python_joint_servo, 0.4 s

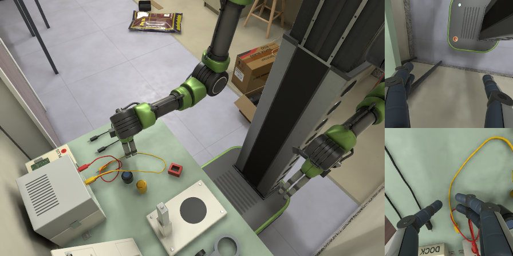R joints -6 5 95 -40 -104 -85, 492 -246 46, 4 1 -100, 12 99 2, 24, tips 0 -21 146, 12 20 147, -12 21 146. L joints 1 -58 141 0 -112 -1, 93 220 72, 20 0 -98, -98 0 -20, 126, tips 0 75 145, 12 -74 147, -12 -74 147. Torso joints 634. Base. Camera 624 283 873, -38 -46 -81, -81 59 4
right.servo_j([-0.103, 0.085, 1.666, -0.696, -1.822, -1.485])
right.gripper.move(0.024)
right.move_thumb(0.000, -0.021, 0.146)
right.move_index(0.012, 0.020, 0.147)
right.move_middle(-0.012, 0.021, 0.146)
left.servo_j([0.015, -1.008, 2.456, -0.003, -1.946, -0.015])
left.gripper.move(0.126)
left.move_thumb(0.000, 0.075, 0.145)
left.move_index(0.012, -0.074, 0.147)
left.move_middle(-0.012, -0.074, 0.147)
torso.move(0.634)
base.move(0.000, 0.000, 0.000)

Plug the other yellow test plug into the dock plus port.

right.servo_j([-0.091, 0.123, 1.570, -0.676, -1.811, -1.450])
right.gripper.move(0.015)
right.move_thumb(0.000, -0.017, 0.144)
right.move_index(0.012, 0.017, 0.146)
right.move_middle(-0.012, 0.018, 0.145)
left.servo_j([0.011, -1.007, 2.453, -0.001, -1.946, -0.011])
